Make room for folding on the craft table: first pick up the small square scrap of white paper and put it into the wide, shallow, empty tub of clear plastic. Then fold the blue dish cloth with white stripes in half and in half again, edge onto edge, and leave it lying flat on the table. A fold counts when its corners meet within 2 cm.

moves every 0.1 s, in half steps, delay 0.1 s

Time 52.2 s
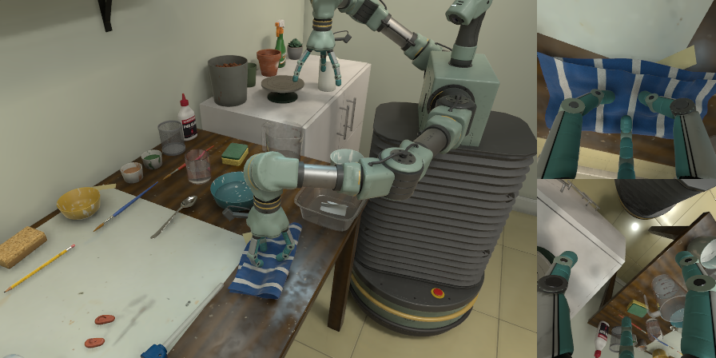C534 R539610561500600500472500404142t500418647i571541647m429541647e581566616 L498666412499600500457500591039t500528647i524487646m477486646e569614419

L529502495499448497500
L529502495499448497500m497499501
L529502495498450499500t500500499
L528502494500450500500m497499501
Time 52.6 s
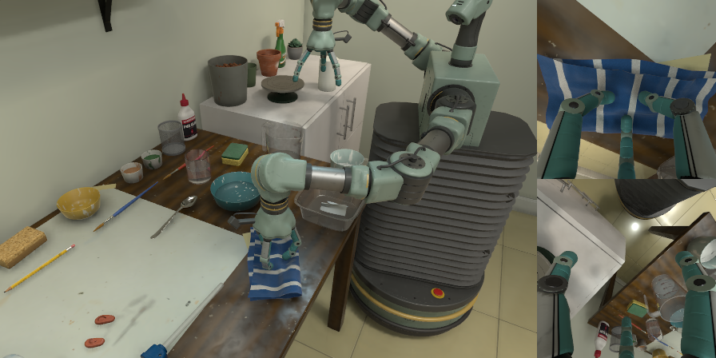C534 R539610561500600500472500404142t500418647i571541647m429541647e581566616 L502666412500600500435500576039t500528647i524486646m477487646e573615417

L524502496500450500500i499499501
L521502497500448500500m496498501
L517502499500448500500t500500501i500498501
L516502498500448500500m496497502
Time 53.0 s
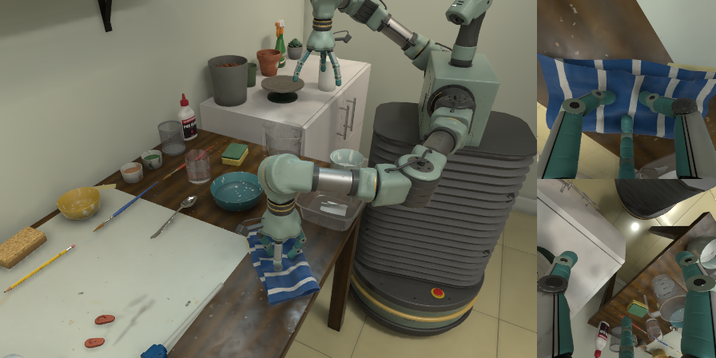C534 R539610561500600500472500404142t500418647i571541647m429541647e581566616 L505666411499600500417500556038t500528646i523487646m476487646e576615415

L516502498500450500500i501497501
L516502498500450500500
L516502498500450500500i502497501
L516502498498450499500
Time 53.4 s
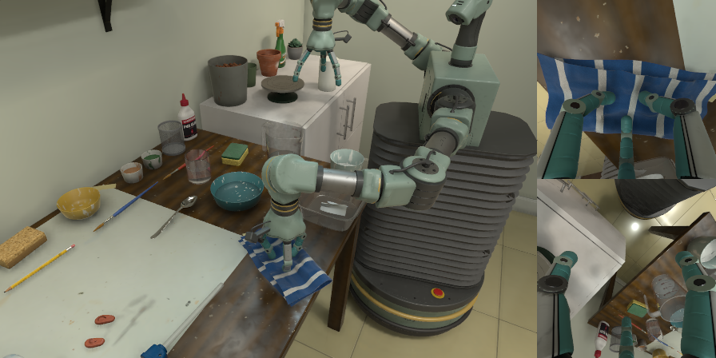C534 R539610561500600500472500404142t500418647i571541647m429541647e581566616 L507666410499600500405499532039t500528647i523486647m476486647e578615413

L514502500498450499500
L514502500500450500500
L513502499500450500500i502498500
L513502499500458500500m496498501
